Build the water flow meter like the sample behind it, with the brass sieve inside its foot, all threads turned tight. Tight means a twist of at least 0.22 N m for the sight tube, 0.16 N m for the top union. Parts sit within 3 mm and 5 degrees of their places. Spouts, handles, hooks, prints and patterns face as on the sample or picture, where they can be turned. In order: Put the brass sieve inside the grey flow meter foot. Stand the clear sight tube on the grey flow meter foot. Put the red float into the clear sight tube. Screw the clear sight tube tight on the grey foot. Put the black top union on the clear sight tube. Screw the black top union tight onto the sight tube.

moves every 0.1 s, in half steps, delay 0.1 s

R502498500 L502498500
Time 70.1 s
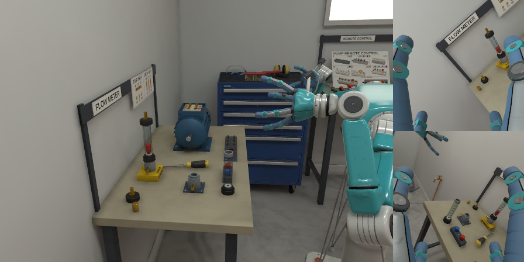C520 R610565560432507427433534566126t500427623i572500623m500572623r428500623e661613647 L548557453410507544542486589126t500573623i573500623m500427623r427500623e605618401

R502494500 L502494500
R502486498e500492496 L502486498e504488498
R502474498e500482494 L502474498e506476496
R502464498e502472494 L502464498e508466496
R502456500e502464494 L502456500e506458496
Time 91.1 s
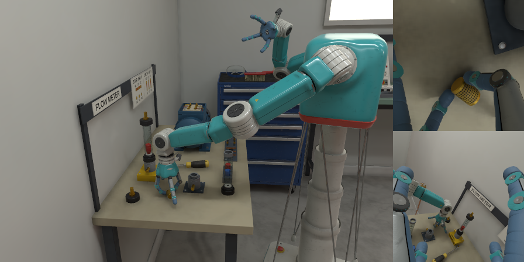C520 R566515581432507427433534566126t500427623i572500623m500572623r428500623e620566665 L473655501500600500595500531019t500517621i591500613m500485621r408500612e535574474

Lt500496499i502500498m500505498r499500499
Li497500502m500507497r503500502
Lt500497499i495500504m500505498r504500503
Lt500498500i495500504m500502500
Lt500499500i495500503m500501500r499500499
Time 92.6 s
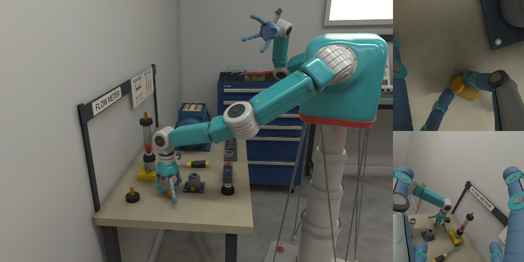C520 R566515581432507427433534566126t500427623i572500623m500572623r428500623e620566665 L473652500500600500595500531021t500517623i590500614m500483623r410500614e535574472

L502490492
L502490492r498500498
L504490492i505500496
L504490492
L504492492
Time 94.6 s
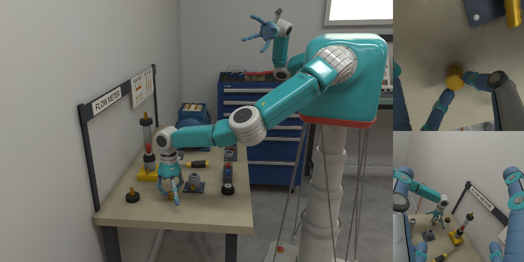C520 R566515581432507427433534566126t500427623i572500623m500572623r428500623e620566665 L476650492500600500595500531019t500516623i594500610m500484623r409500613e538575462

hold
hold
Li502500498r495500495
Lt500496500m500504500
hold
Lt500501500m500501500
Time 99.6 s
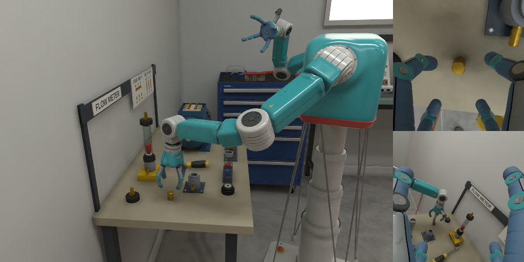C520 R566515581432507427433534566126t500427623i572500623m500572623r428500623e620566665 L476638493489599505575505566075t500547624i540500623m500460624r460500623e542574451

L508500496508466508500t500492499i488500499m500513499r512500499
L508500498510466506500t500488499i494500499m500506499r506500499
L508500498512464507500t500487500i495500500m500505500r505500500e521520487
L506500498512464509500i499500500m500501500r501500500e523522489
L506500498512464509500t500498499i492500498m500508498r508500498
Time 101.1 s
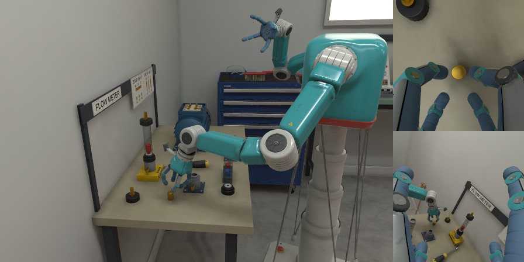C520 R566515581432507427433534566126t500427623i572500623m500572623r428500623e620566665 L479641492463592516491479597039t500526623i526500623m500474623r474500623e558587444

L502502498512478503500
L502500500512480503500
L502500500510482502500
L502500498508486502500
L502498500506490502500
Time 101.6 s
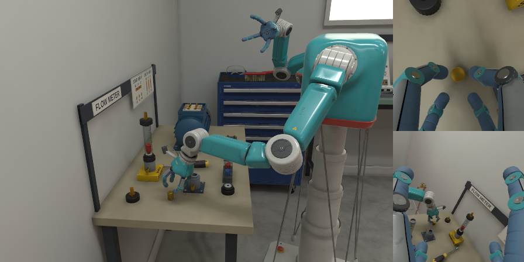C520 R566515581432507427433534566126t500427623i572500623m500572623r428500623e620566665 L478642492458589518473469591039t500526623i526500623m500474623r474500623e562591444

hold
L500498500
hold
hold
L500504500
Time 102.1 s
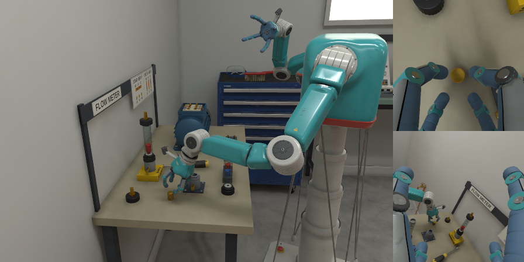C520 R566515581432507427433534566126t500427623i572500623m500572623r428500623e620566665 L478642492457588519471467590039t500526623i526500623m500474623r474500623e563591445

L498514500
L494526500
L492534500t500498500i499500500m500502500r501500500
L494532500t500490500i490500500m500510500r510500500
L496526502t500488500i488500500m500512500r512500500
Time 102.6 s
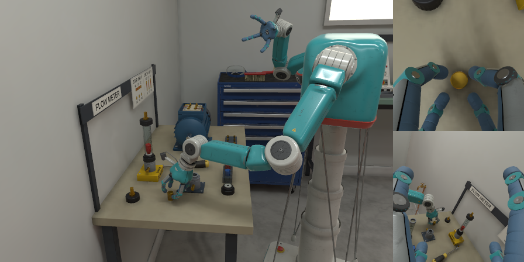C520 R566515581432507427433534566126t500427623i572500623m500572623r428500623e620566665 L477649492457588519471467590033t500523623i524500623m500476623r476500623e562593447

L498514500t500488500i488500500m500513500r512500500
L500504500t500497499i496500498m500505498r504500498
Lt500496497i493500496m500508495r506500496
Lt500492494i488500492m500513492r511500493
Lt500491495
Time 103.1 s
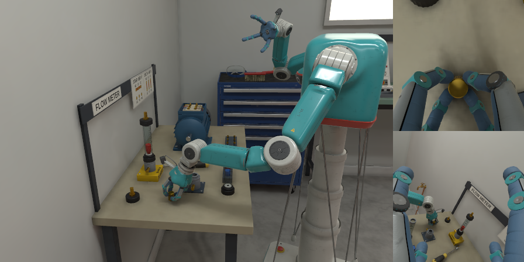C520 R566515581432507427433534566126t500427623i572500623m500572623r428500623e620566665 L476651492457588519471467590019t500516623i517500623m500483623r483500622e562593448

Lt500492496i489500495
hold
L500490500
L500478500500500498500
L504456502
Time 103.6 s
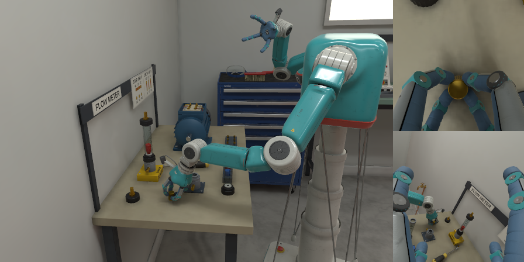C520 R566515581432507427433534566126t500427623i572500623m500572623r428500623e620566665 L476651492457588519471467590019t500515622i516500622m500483623r484500622e562593448

L510436506498500498500e497490488
L529426517
L549426530498500498500
L568440541498500496500
L580456550498500496500
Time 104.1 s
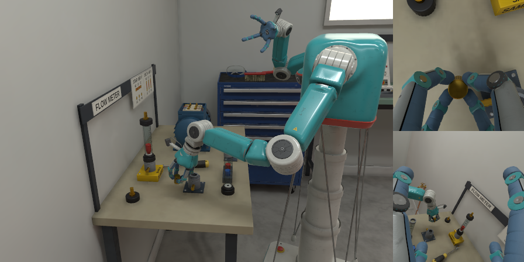C520 R566515581432507427433534566126t500427623i572500623m500572623r428500623e620566665 L486633499459590517470469590019t500515622i516500622m500483623r484500622e563591444

L580480550498500496500e524520507
L570502545e525526513
L552514533498500498500e519522513
L531518520
L514512509500500498500
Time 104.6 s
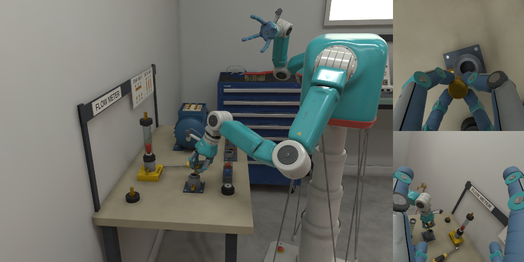C520 R566515581432507427433534566126t500427623i572500623m500572623r428500623e620566665 L502633509461591516469471591019t500515622i516500622m500483623r484500622e568596446

L506504502
L502498500
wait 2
L496498502
L492498508
L485500513498500500500
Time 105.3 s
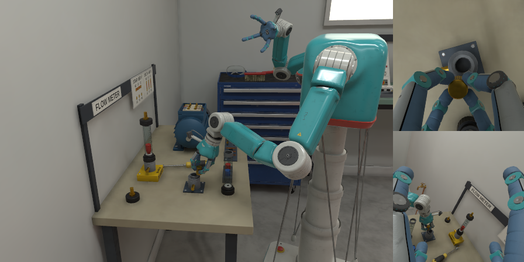C520 R566515581432507427433534566126t500427623i572500623m500572623r428500623e620566665 L502634509462591516469471590019t500515622i516500622m500483623r484500622e568596446

L479502517496500498500
L481504517
L487506511
L494506504
hold
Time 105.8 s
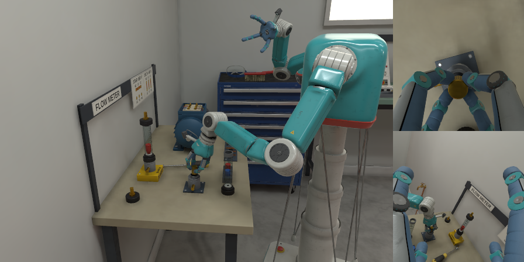C520 R566515582432507427433534566126t500427623i572500623m500572623r428500623e620566665 L498635513463592515469473591019t500515622i516500622m500483623r484500622e564596451

L502502500
L502504500
L502508498
L502512498
L502512500
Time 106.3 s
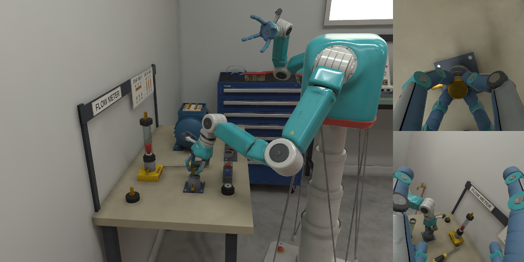C520 R566515581432507427433534566126t500427623i572500623m500572623r428500623e620566665 L497638513463592515469473591019t500515622i516500622m500483623r484500622e564597451

L500508500
hold
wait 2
L500504498t500495498i493500497m500508497r506500498
Lt500499499i498500499m500502499r502500499
Lt500501500i501500500m500499500r499500500
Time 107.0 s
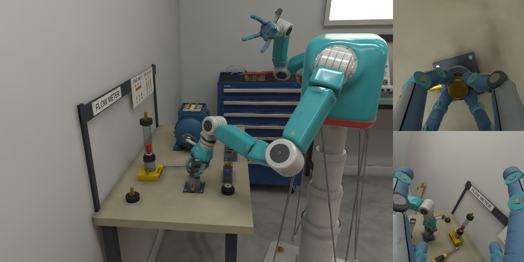C520 R566515581432507427433534566126t500427623i572500623m500572623r428500623e620566665 L497639513463592515469472591019t500516622i516500622m500484622r484500622e564597452

Lt500502500i502500500m500497500r497500500
L502504498t500503500i503500500m500496501r496500501
L502502498500498498500t500500499i500500499m500499501r499500501
L504492498506494498500t500506500i506500500m500491501r491500501
L508478494512488497500t500515500i514500500m500480501r479500501
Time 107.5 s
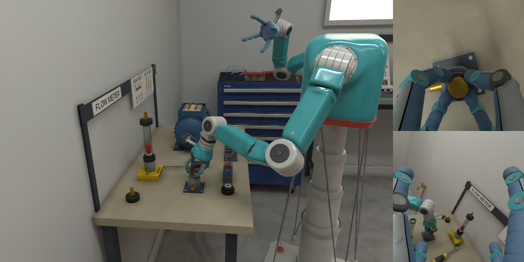C520 R566515581432507427433534566126t500427623i572500623m500572623r428500623e620566665 L497639513463592515468473591023t500519622i519500622m500483622r483500621e564597452

L509460488518482497500t500517501i517500501m500475500r478500501
L507450476522480495500m500485501r486500501
L504450450524478493500t500506500i508500500m500494500r495500500e528498467
L504452424524478491500r499500500e538494456
L510452410524478491500i502500500m500501500
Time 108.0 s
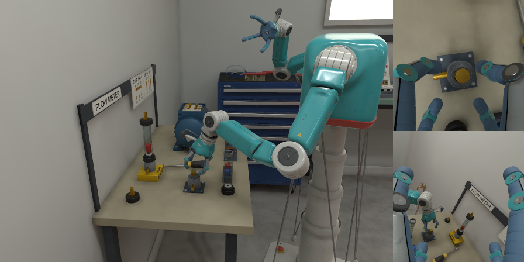C520 R566515581432507427433534566126t500427623i572500623m500572623r428500623e620566665 L499629505464590526451459577062t500537623i537500623m500461623r462500623e571596444

L517448405526476491500
L530446411529476489500
L546444424527476487500
L564448457527476487500
L579454490527476485500e565514491
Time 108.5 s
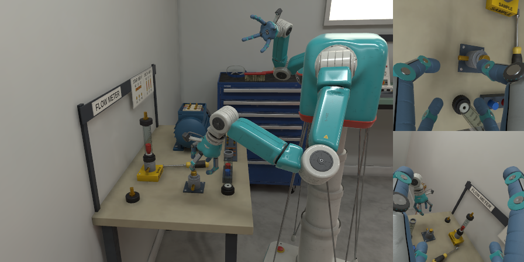C520 R566515581432507427433534566126t500427623i572500623m500572623r428500623e620566665 L505616484466586538433449555062t500537623i538500623m500462623r462500623e583593432

L587464526525478485500e560526509
L586476552523480485500e553530523
L577490564523482483500
L561500563521484485500
L540508546517486487500
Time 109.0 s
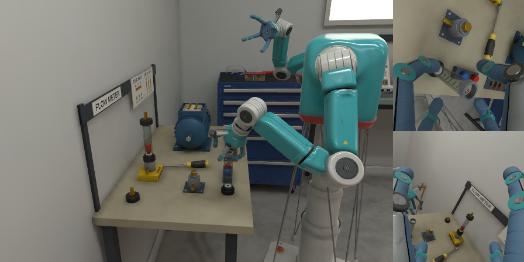C520 R566515581432507427433534566126t500427623i572500623m500572623r428500623e620566665 L526608492468580551418450527062t500537623i538500623m500462623r462500623e598599435

L521512529515488489500
L507508512510492492500
hold
L500498500500500500500
L500498500
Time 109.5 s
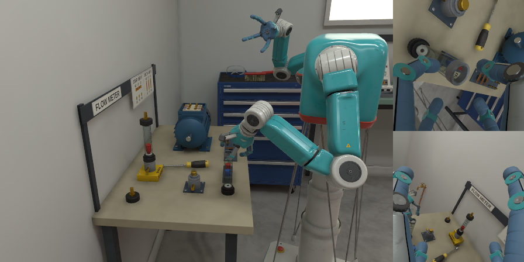C520 R566515581432507427433534566126t500427623i572500623m500572623r428500623e620566665 L532610499470577557412455514062t500537623i538500623m500462623r462500623e604603440

L500500500
L498508502
L498520504
L496530508
L494532510t500496500i496500500m500504500r504500500
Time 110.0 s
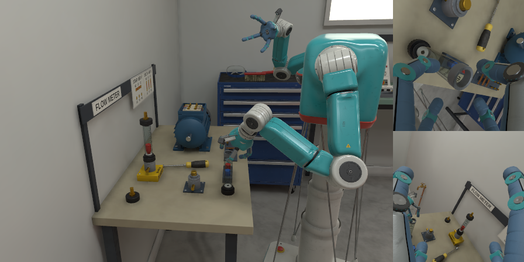C520 R566515581432507427433534566126t500427623i572500623m500572623r428500623e620566665 L531613500470577557412455514062t500537623i538500623m500462623r462500623e604604440

L494530508t500488500i488500500m500512500r511500500
L496522506i488500500m500512500r511500500
L500510504t500488500i488500500m500512500r511500500
Li488500500m500512500r512500500
L500498500t500499500i496500500m500504500r505500500
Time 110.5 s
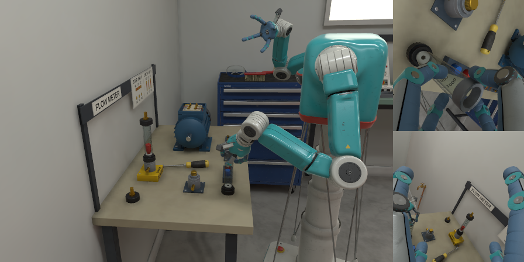C520 R566515581432507427433534566126t500427623i572500623m500572623r428500623e620566665 L530619501470577557412455514036t500524623i525500623m500475623r474500623e606605443

Lt500497498i495500497m500506497r506500497
Lt500491496i489500494m500511494r512500494
Lt500489495i486500493m500514493r515500493
hold
Lt500493497i490500496m500510496r510500496
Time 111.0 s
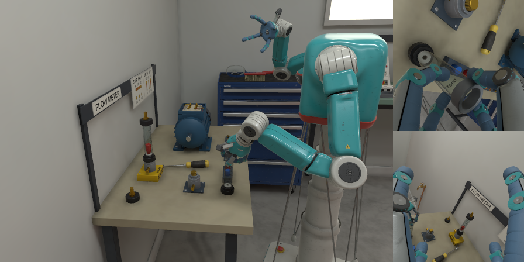C520 R566515581432507427433534566126t500427623i572500623m500572623r428500623e620566665 L530619501470577556412455514032t500523622i523500622m500477622r476500622e606605443

L502496500500502500500
L500484500500508500500
L498468500500514500500
L490444502498522500500e441488487
L478426505496528500500
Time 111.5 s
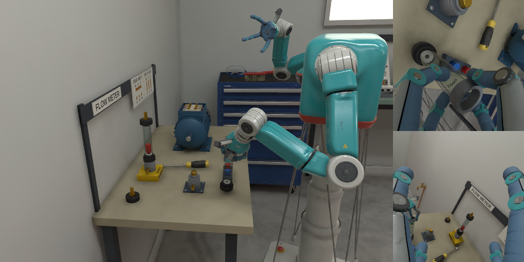C520 R566515581432507427433534566126t500427623i572500623m500572623r428500623e620566665 L530615502474577558413455521032t500522622i522500622m500477622r476500622e603604441

L453420512496532500500t500492497i488500495m500513495r512500495
L429424521496534500500t500491496i486500493m500515493r514500494
L411432526494536500500t500490495i484500492m500516492r516500493e354432501
L405448527494536498500e367428512
L409474526496532498500t500491496r515500494
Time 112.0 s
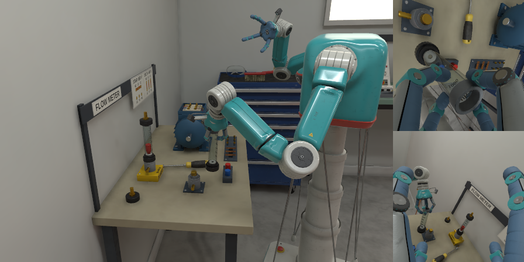C520 R566515581432507427433534566126t500427623i572500623m500572623r428500623e620566665 L513597507493580559424457550030t500521621i522500622m500478622r478500621e570593440

L417494526498530500500r513500494e416450534
L441508517498524500500m500516493e445456517
L468512506498516502500e470474509
L488508501500508502500
hold
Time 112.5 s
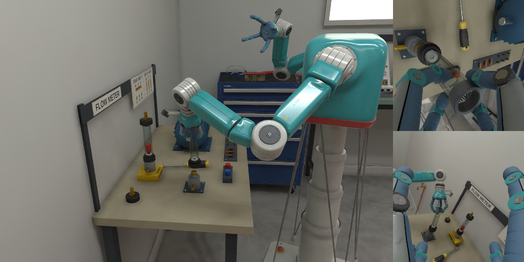C520 R566515581432507427433534566126t500427623i572500623m500572623r428500623e620566665 L497598512508582557438459567030t500521621i522500622m500478622r478500621e550580446

L502496500500500500500
hold
L502498500498500500500
L500502502494498502500
L500508504488496501500
L500510506486496501500
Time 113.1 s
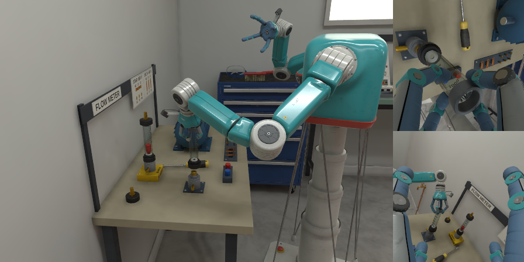C520 R566515581432507427433534566126t500427623i572500623m500572623r428500623e620566665 L497599512507583555437461567030t500521621i522500622m500478622r478500621e549580446

L500508504486498501500
L500504502
L500500500496500500500
Lm501516493
L502496500m501516492
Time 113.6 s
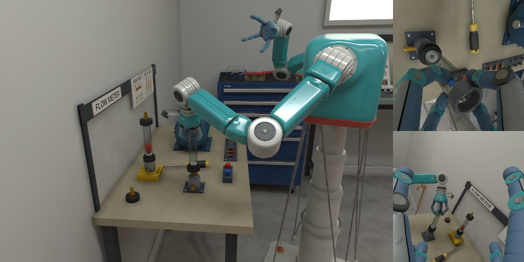C520 R566515581432507427433534566126t500427623i572500623m500572623r428500623e620566665 L496601513506588547437467570030t500521621i522500622m500478622r478500621e547579447

L502498500m501516492r513500495
L504504500m501516492
L504512502m501516493
L504516502m502516493
L502516500t500492497m502516492
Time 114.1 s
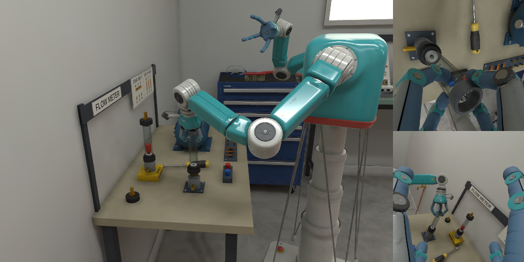C520 R566515581432507427433534566126t500427623i572500623m500572623r428500623e620566665 L497603513506588547437467570030t500521621i522500622m500478622r478500621e548579447

L502510498m502516492
L502504498m502516492
L502502500m502516492
L502502500m502516492
L502502500m502516492
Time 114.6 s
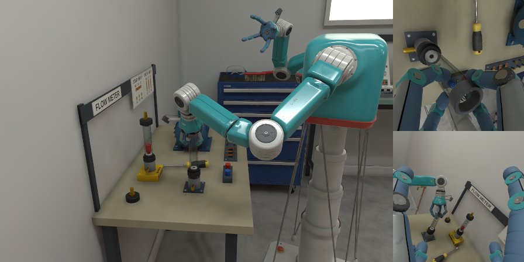C520 R566515581432507427433534566126t500427623i572500623m500572623r428500623e620566665 L497606513506588547437467570030t500521621i522500622m500478622r478500621e549580447

L502500502i484500493m502517492r512500495
Lm502516493
Lm502516493
L502500502500500500500m502516493
Lm502516493
L502500502500502500500t500493497i486500493m503515493r511500495
L502500504500514500500t500494498i487500495m503514494r509500496
L502500504500524500500t500496498i491500496m502510496r507500497
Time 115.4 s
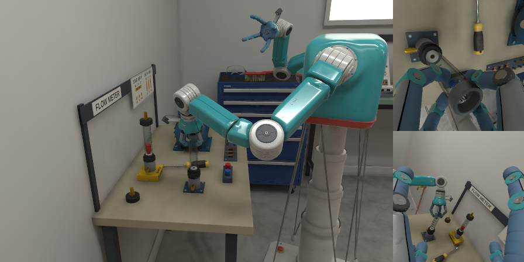C520 R566515581432507427433534566126t500427623i572500623m500572623r428500623e620566665 L497607513506588547438467571030t500521621i522500621m500478622r479500621e549580447

L502498504500518500500t500499499i497500499m501504499r502500499
L502496504t500501500i501500500m500499500r499500500
Lt500502500i502500500m500498500r498500500
Lt500503500i503500500m500498500r497500500
Lt500504500i503500500m500497500r496500500
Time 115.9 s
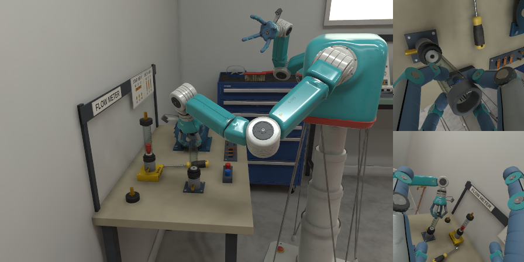C520 R566515581432507427433534566126t500427623i572500623m500572623r428500623e620566665 L497607513511588546445467577034t500522621i525500622m500475622r477500621e547579448

L502496500500504500500t500509501i509500500m500491500r491500501
L502484496498514508500t500509502i509500501m500489501r491500502
L500470492493526516500t500507501m500493501
L500448490491532518500t500504501i503500501r496500501e479456485
L504430490491534518500e475434475
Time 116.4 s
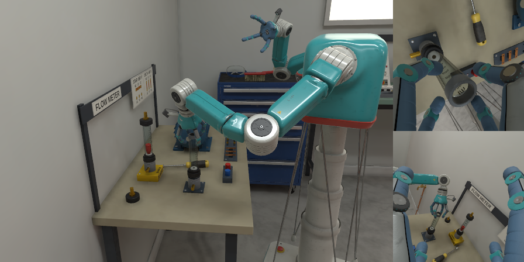C520 R566515581432507427433534566126t500427623i572500623m500572623r428500623e620566665 L497601512510591540462466586055t500533623i534500623m500465623r467500623e544574447

L516422499491534518500e475424473
L533426512491534516500t500496500i496500500m500504500r504500500e479428477
L553456531489534515500t500495500i495500500m500510500r505500500e484460495
L566492547489534513500t500495500i495500500m500505500r505500500
L571526560489534511500t500495500i495500500m500505500r505500500
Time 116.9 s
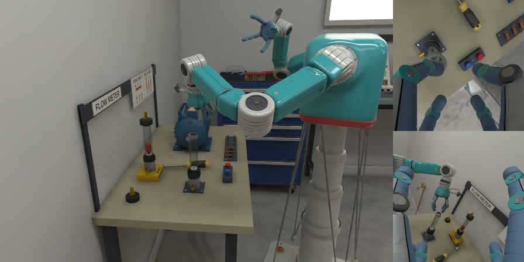C520 R566515581432507427433534566126t500427623i572500623m500572623r428500623e620566665 L507588517507596529497471596045t500530623i530500623m500471623r470500623e539561444

L571548562489534511500t500495500i495500500m500504500r505500500
L567564559489536511500t500499500i499500500m500502500r501500500
L559572553489536511500t500495498i493500498m500507498r507500498
L554580549490534509500t500499500i498500500m500501500r502500500
L548588544490534509500t500497499i496500499m500504499r504500499
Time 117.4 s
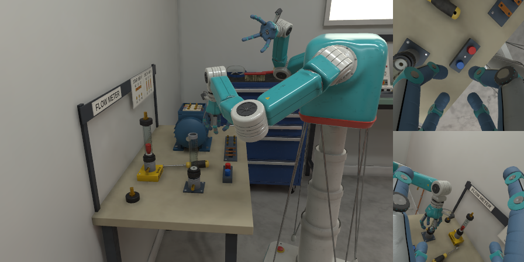C520 R566515581432507427433534566126t500427623i572500623m500572623r428500623e620566665 L524606532504598517530482594034t500524622i524500622m500477622r477500622e538570455

L542594538490536508500t500495498i492500497m500508497r508500497
L534596532488536507500t500501501i501500501m500499501r499500501
L525594523488536507500
L515582515488536505500m500495502r495500502e510530533
L510562508488536503500
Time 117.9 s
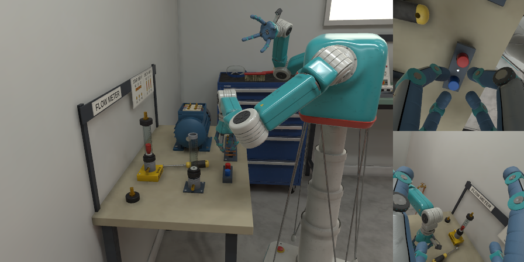C520 R566515581432507427433534566126t500427623i572500623m500572623r428500623e620566665 L533631540501600505561495579035t500524623i524500623m500476623r477500623e540579465

L504536502490540504500
L500514500494566502500
L500502500498590500500
L500496500498602500500
L500496500498604498500
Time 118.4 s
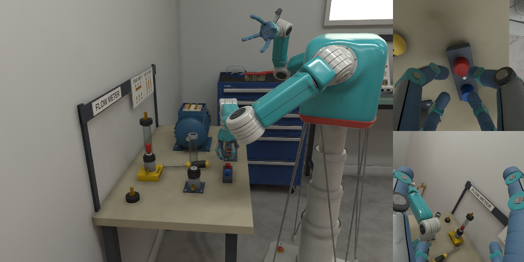C520 R566515581432507427433534566126t500427623i572500623m500572623r428500623e620566665 L533637541500600500594500533036t500525623i525500623m500476623r476500623e537576468

L500496500500604498500
L500496498500598498500e488478499
L502496498500562498500
L502498500500524500500
L500498500500504500500
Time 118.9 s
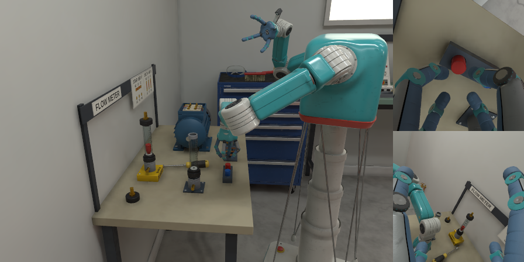C520 R566515581432507427433534566126t500427623i572500623m500572623r428500623e620566665 L533636540500600500591500459036t500525623i525500623m500476623r476500623e533570469

hold
hold
L504508502
L508520504
L508532504
